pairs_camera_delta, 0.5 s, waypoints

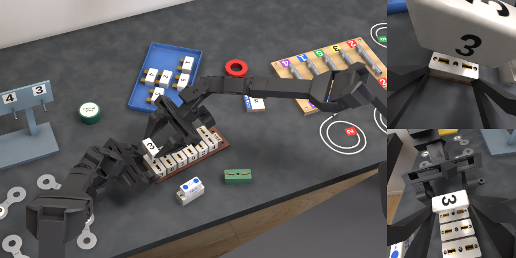R -95 44 1534, -64 71 29, -54 -68 49, 49. L -110 98 1579, 55 16 82, 56 66 -51, 65. Camera 1309, 3 -63 -78

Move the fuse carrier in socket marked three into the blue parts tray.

R: position x=+11 y=-26 z=+19 rotation rx=+26.2 ry=-19.9 rz=-7.1 grip=-10 | L: grip=-6
